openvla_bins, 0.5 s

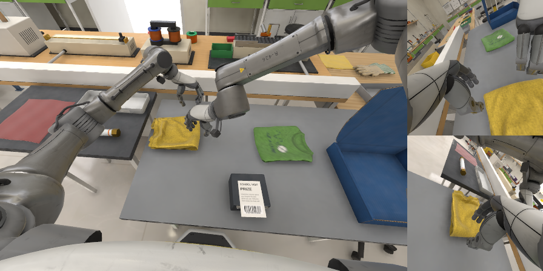R -20 -19 635, 0 52 86, -85 -45 27, 47, tips 13 19 134, 24 82 135, 7 83 135, -11 83 131. L -60 -150 734, 3 69 72, -97 18 -14, 47, tips 13 -19 134, 25 -83 135, 6 -83 135, -11 -83 132. Base. Head 6 53. Camera 617, 0 -60 -80

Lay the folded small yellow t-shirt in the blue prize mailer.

128 145 150 126 114 105 116 128 128 128 128 128 128 128 128 128 128 128 128 147 152 145 127 139 145 117 128 128 128 128 128 128 128 128 128 128 128 128 128 128 128 128 128
